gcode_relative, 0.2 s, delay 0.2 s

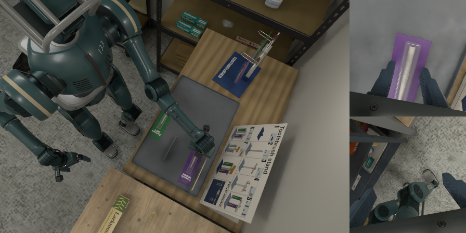R 165 -310 756, 26 19 -94, -45 -84 -30, 110. L 595 106 882, -3 11 -99, 98 22 0, 41. Base. Camera 596 -206 2002, -16 31 -94, 78 62 7

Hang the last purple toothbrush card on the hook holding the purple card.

T2 G91 G1 X-0.6 Y-0.2 Z-0.5 A0.0 B0.0 C0.0 S37.9
